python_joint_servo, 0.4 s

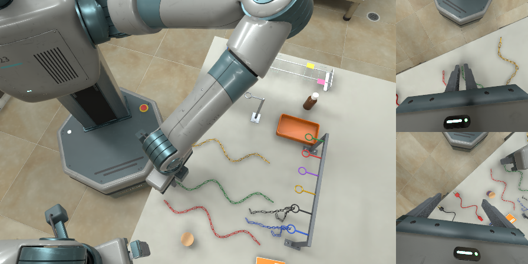R joints 103 4 -87 72 -79 98 -111, 640 63 177, 0 0 -100, 0 100 0, 128. L joints -53 140 41 128 100 -56 109, 478 238 25, 0 0 -100, -59 81 0, 15. Torso joints 509. Camera 678 240 797, -38 13 -92, 35 94 -1
right.servo_j([1.805, 0.071, -1.514, 1.258, -1.371, 1.711, -1.933])
right.gripper.move(0.128)
left.servo_j([-0.928, 2.449, 0.714, 2.230, 1.748, -0.972, 1.898])
left.gripper.move(0.015)
torso.move(0.509)

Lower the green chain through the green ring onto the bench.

left.servo_j([-0.948, 2.457, 0.702, 2.237, 1.715, -0.949, 1.923])
